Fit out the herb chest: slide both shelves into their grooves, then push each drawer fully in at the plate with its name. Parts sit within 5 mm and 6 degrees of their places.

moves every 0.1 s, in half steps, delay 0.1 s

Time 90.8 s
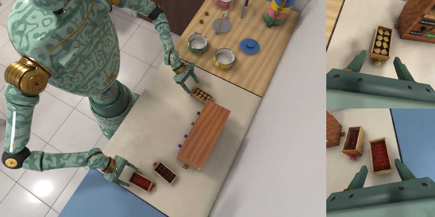C569 R462758260564570468455500411071e357699277 L539761379555571457439500421071e488713471

hold
hold
L502506499
L503512497
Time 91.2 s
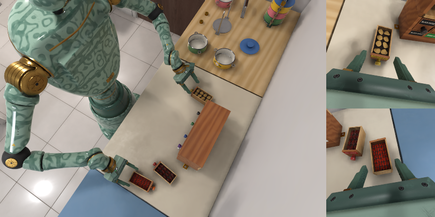C569 R462758260564570468455500411071e357699277 L539761379555571457439499421071e488713471

L506522494
L510530492500502500500
L512534492
L512532492
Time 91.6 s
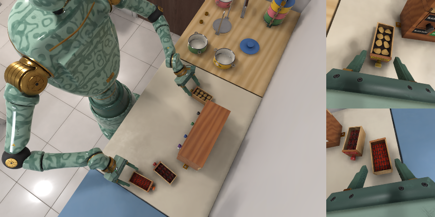C569 R462758260564570468455500411071e357699277 L541766377555571456438500421071e488714469

L508522493
L505514496500500500460
L501508497500500500460
L502502499500500500460
